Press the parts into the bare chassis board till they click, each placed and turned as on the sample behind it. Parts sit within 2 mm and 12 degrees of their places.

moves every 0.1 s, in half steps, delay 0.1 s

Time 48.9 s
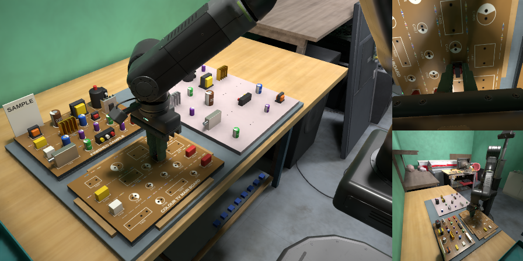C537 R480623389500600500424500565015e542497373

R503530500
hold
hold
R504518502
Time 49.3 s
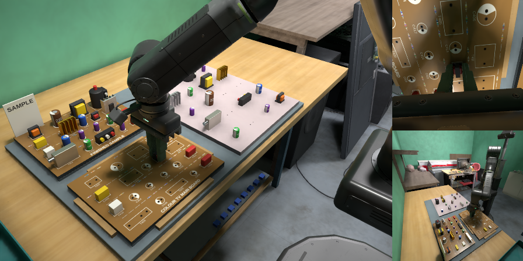C537 R480623389499600500424499566015e541498373

R504506502
R504500502
R504496502
hold
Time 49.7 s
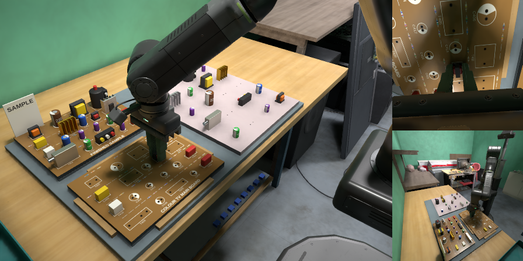C537 R480623389500600500424500566015e542497373

hold
R503496500500500500510
R503498500500500500509
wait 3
R503496503
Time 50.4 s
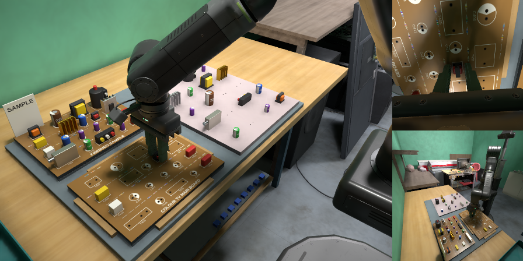C537 R480623389500600500424500566024e542497373

R505484506
R513470512
R535452536
R557444562500500500510
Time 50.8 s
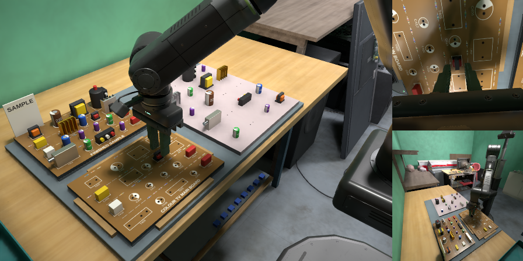C537 R482619391500600500424500565024e544495374

R573460580
R579486587
R582498591
R582498591
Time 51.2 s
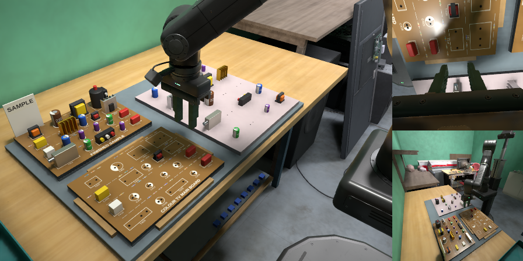C537 R498612409500600500424500566034e555486382

R582498591
R583498589
R583498589
R581498589
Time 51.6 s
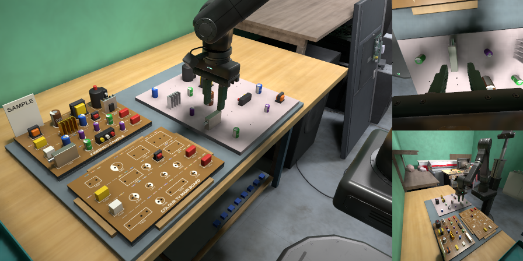C537 R516612429500600500424500565034e563483393

R581500589
R578502586
R566512572502498499500
R551522554
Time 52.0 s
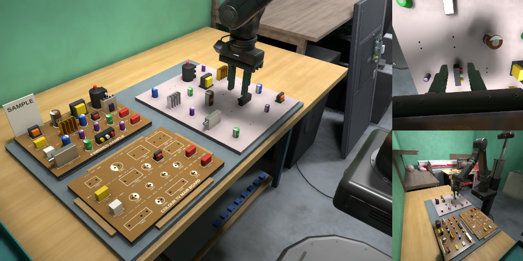C537 R533613448499600500424500565034e570481403

R527528529
R509524511
R503514500
hold
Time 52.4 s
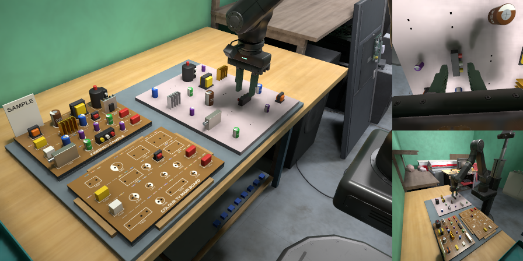C537 R538618454500600500424500565034e570484410

hold
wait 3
R499500498
hold
R500498497
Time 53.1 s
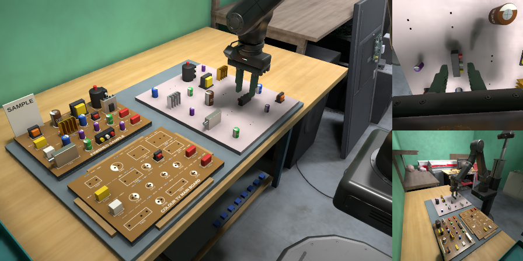C537 R538619454500600500424500565034e569484410

hold
hold
R502510499
R500522497
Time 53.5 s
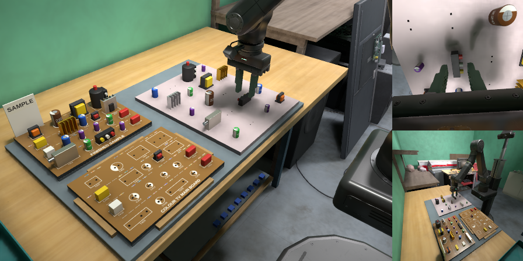C537 R538618454500600500424500565034e569484410

R500526497
R500522497
R502512499
R502506499500500500465
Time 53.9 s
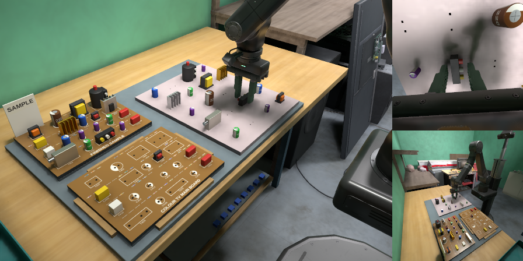C537 R538624453500600500424500565034e566487412

hold
R502500499
hold
hold
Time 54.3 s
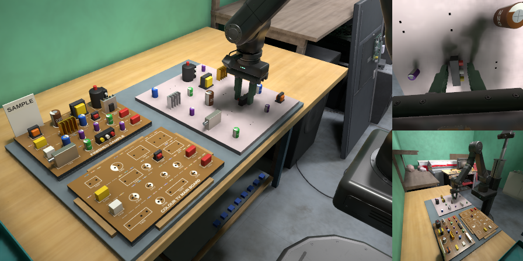C537 R538625453500600500424500565024e566488413

hold
R502496499
R502482499
R500464497500504500500
